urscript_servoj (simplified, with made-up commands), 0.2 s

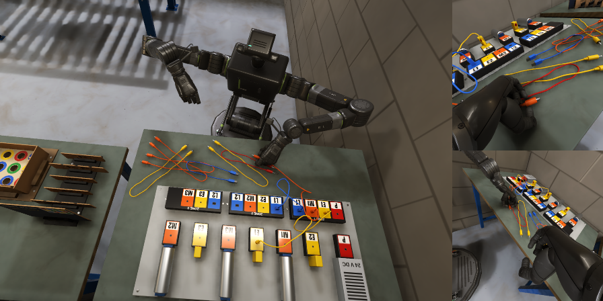R joints 144 68 -85 112 127 -80 14, 421 -205 985, -19 19 -96, 71 71 0, 12, tips 17 28 106, 17 66 108, 6 44 74, -10 40 66, -21 39 59. L joints 145 60 -120 126 77 -46 78, 520 147 819, -2 -38 -92, -100 7 0, 12, tips 18 -28 106, 17 -66 107, 6 -43 74, -10 -40 66, -21 -39 59. Torso joints 85. Base. Camera 1027 82 1742, -47 -9 -88, -32 94 8
right: servoj([2.5211, 1.1933, -1.4806, 1.9633, 2.2138, -1.3903, 0.2360])
right: rq_move(222)
right: set_thumb([0.017, 0.028, 0.106])
right: set_index([0.017, 0.066, 0.108])
right: set_middle([0.006, 0.044, 0.074])
right: set_ring([-0.010, 0.040, 0.066])
right: set_little([-0.021, 0.039, 0.059])
left: servoj([2.5314, 1.0394, -2.0875, 2.2071, 1.3408, -0.8092, 1.3587])
left: rq_move(224)
left: set_thumb([0.018, -0.028, 0.106])
left: set_index([0.017, -0.066, 0.107])
left: set_middle([0.006, -0.043, 0.074])
left: set_ring([-0.010, -0.040, 0.066])
left: set_little([-0.021, -0.039, 0.059])
set_torso([0.085])
set_base([0.000, 0.000, 0.0000])

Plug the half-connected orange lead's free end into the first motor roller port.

right: set_thumb([0.017, 0.027, 0.106])
right: set_index([0.017, 0.066, 0.107])
right: set_middle([0.005, 0.043, 0.075])
right: set_little([-0.021, 0.040, 0.059])
left: servoj([2.5293, 1.0410, -2.0888, 2.2128, 1.3333, -0.8092, 1.3654])
left: rq_move(242)
left: set_thumb([0.018, -0.033, 0.106])
left: set_index([0.018, -0.061, 0.107])
left: set_middle([0.006, -0.043, 0.075])
left: set_ring([-0.010, -0.040, 0.065])
